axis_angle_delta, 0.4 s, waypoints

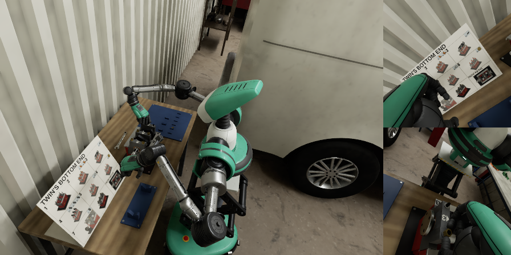R 514 -115 178, 0 0 -100, -95 31 0, 7, tips 17 31 106, 18 63 108, 6 43 74, -10 40 66, -21 39 60. L 380 339 282, 0 1 -100, -100 1 0, 22, tips 15 -21 124, 15 -72 125, 6 -43 74, -10 -40 66, -21 -39 60. Base. Camera 96 935 1112, 9 -77 -63, -96 -23 14

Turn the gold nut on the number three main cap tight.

right position: -0.1 -0.1 0.0; rotation: 0.02 0.10 -0.99 4.0; gripper: 0.1; thumb: 0.0 0.2 0.0; index: 0.1 -0.6 0.0; middle: 0.0 0.0 0.0; ring: 0.0 0.0 0.0; little: 0.0 0.0 0.0
left position: 0.0 0.0 0.0; rotation: -0.89 0.46 0.01 0.4; gripper: 2.3; thumb: 0.0 0.0 0.0; index: 0.0 -0.1 0.0; middle: 0.0 0.0 -0.1; ring: 0.0 0.0 0.0; little: 0.0 0.0 0.0
base: 0.0 0.0 0.0
